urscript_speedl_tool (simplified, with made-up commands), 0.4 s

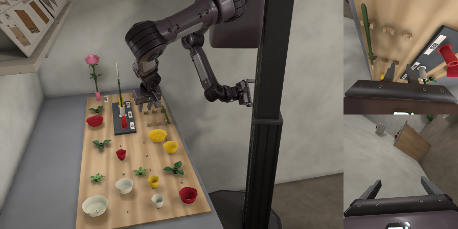R 422 668 1494, 90 18 40, 12 79 -60, 110. L -142 609 1235, -21 86 47, -91 0 -41, 30. Base. Camera 1552, -2 46 89, 100 4 0

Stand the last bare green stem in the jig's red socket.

right: speedl(in_tool([-0.001, 0.000, 0.000, 0.00, 0.00, 0.00]), a=5)
right: rq_move(0)
left: speedl(in_tool([-0.001, -0.095, -0.020, 0.08, 0.66, 0.20]), a=5)
left: rq_move(185)
set_base([0.000, 0.000, 0.000])
